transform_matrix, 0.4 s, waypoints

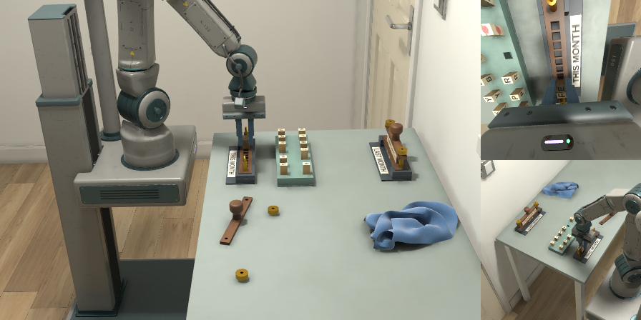R 336 -60 832, 0 0 -100, -100 0 0, 17. Camera 405 -1619 1594, -5 88 -47, 100 3 -4
matrix: 0.004 -1.000 0.004 0.336 -1.000 -0.004 0.003 -0.060 -0.003 -0.004 -1.000 0.832; gripper: 0.017

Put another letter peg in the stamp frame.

matrix: 0.004 -1.000 0.005 0.336 -1.000 -0.004 0.004 -0.060 -0.004 -0.005 -1.000 0.832; gripper: 0.034
